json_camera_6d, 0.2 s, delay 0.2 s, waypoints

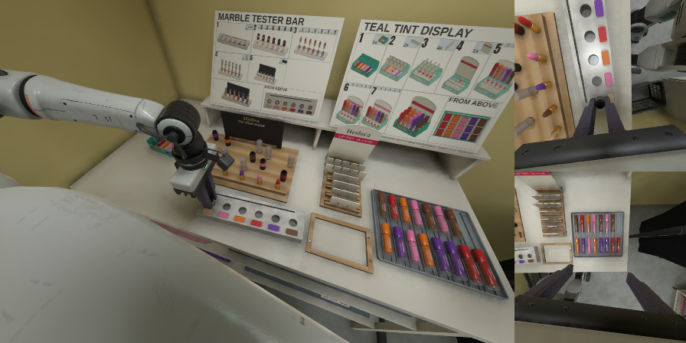R 438 68 211, 0 65 76, 88 36 -31, 128. L -136 83 510, 0 65 76, -26 73 -63, 21. Base. Head 28 49. Camera 1336, 0 -65 -76
{"right": {"position": [0.438, 0.068, 0.211], "rotation": [0.471, -0.670, 0.574, 0.882, 0.358, -0.306], "gripper": 0.128}, "left": {"position": [-0.136, 0.083, 0.510], "rotation": [0.966, 0.195, -0.173, -0.260, 0.734, -0.628], "gripper": 0.021}, "base": [0.000, 0.000, 0.000], "head": [0.489, 0.862]}

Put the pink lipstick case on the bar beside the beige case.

{"right": {"position": [0.438, 0.067, 0.211], "rotation": [0.471, -0.670, 0.574, 0.882, 0.358, -0.306], "gripper": 0.128}, "left": {"position": [-0.136, 0.079, 0.505], "rotation": [0.965, 0.196, -0.173, -0.261, 0.733, -0.628], "gripper": 0.034}, "base": [-0.001, 0.000, 0.000], "head": [0.483, 0.861]}
